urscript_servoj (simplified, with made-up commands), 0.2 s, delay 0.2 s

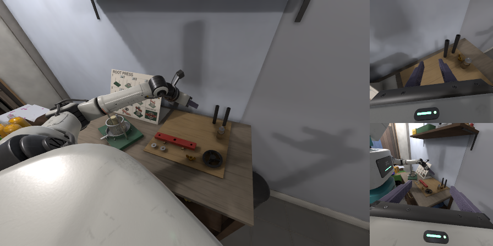R joints 20 51 30 104 -50 97 -35, 375 -294 410, 22 96 -19, 97 -23 -6, 128. L joints 20 71 -16 112 -130 56 32, 575 421 186, 76 1 -65, 1 -100 0, 50. Torso joints 374. Base. Head 43 41. Camera 131 58 551, 55 51 -66, 68 -73 0
right: servoj([0.3562, 0.8981, 0.5220, 1.8091, -0.8652, 1.6989, -0.6053])
right: rq_move(0)
left: servoj([0.3422, 1.2352, -0.2833, 1.9476, -2.2642, 0.9860, 0.5607])
left: rq_move(156)
set_torso([0.374])
set_base([0.000, 0.000, 0.0000])
set_head([0.7516, 0.7211])

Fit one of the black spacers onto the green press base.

left: servoj([0.6747, 0.8406, -0.5082, 1.7271, -2.5192, 1.1524, 0.5288])
set_base([0.000, 0.000, -0.0004])
set_head([0.7503, 0.7207])
